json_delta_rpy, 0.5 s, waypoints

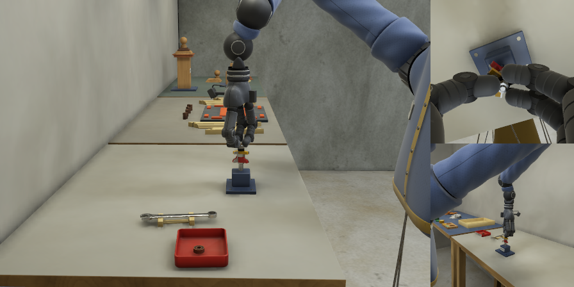R 588 -74 118, -1 -1 -100, -30 -95 1, 3, tips 0 -14 158, 15 8 159, -15 15 161. Base. Camera 447 1229 440, 15 -96 -23, -99 -15 -1

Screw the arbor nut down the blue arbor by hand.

{"arm": {"position": {"x": -4.1, "y": -5.6, "z": -0.3}, "rotation": {"roll": 0.2, "pitch": -0.5, "yaw": -54.0}, "grip": 0.00, "thumb": {"thumb_x": 0.0, "thumb_y": 3.5, "thumb_z": -2.0}, "index": {"index_x": 0.0, "index_y": -1.2, "index_z": -0.5}, "middle": {"middle_x": 0.0, "middle_y": -6.8, "middle_z": -2.7}}, "base": {"forward": 0.0, "left": 0.1, "turn_left": 0.0}}
